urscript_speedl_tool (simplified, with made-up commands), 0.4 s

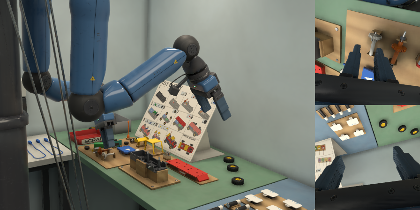R 185 300 1232, 45 86 22, -45 0 89, 94. L -181 538 1591, 23 91 -34, -51 41 75, 28. Base. Camera 595, 1 23 97, 100 -2 0

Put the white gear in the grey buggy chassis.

right: speedl(in_tool([0.000, 0.000, 0.000, 0.00, 0.00, 0.00]), a=5)
right: rq_move(0)
left: speedl(in_tool([0.000, 0.002, 0.004, 0.00, 0.00, 0.00]), a=5)
left: rq_move(179)
set_base([0.000, 0.000, 0.000])
